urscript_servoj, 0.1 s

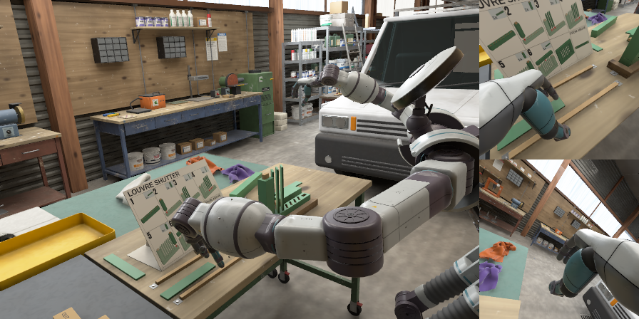R joints 145 87 -87 110 -135 78 -126, 686 -659 424, 39 -30 -87, 70 -52 49, 57, tips 22 19 153, 29 96 155, 6 97 155. L joints 117 65 -93 82 118 -62 -17, 757 405 61, -32 -23 -92, -82 55 15, 48, tips 21 -11 153, 21 -105 155, 9 -54 93. Torso joints 396. Base. Camera 282 1307 708, 35 -89 -30, -93 -35 -6
servoj([2.5378, 1.5181, -1.5238, 1.9191, -2.3562, 1.3612, -2.1931]) # right
rq_move(133) # right
set_thumb([0.022, 0.019, 0.153]) # right
set_index([0.029, 0.096, 0.155]) # right
set_middle([0.006, 0.097, 0.155]) # right
servoj([2.0395, 1.1384, -1.6196, 1.4322, 2.0591, -1.0899, -0.2991]) # left
rq_move(152) # left
set_thumb([0.021, -0.011, 0.153]) # left
set_index([0.021, -0.105, 0.155]) # left
set_middle([0.009, -0.054, 0.093]) # left
set_torso([0.396])
set_base([0.000, 0.000, 0.0000])

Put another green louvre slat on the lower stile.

servoj([2.5348, 1.5182, -1.5264, 1.9197, -2.3579, 1.3591, -2.1905]) # right
set_middle([0.006, 0.096, 0.155]) # right
servoj([2.0047, 1.1352, -1.5714, 1.3117, 2.1105, -1.0936, -0.3458]) # left
rq_move(151) # left
set_middle([0.009, -0.054, 0.092]) # left
set_torso([0.398])
set_base([0.000, 0.000, -0.0001])
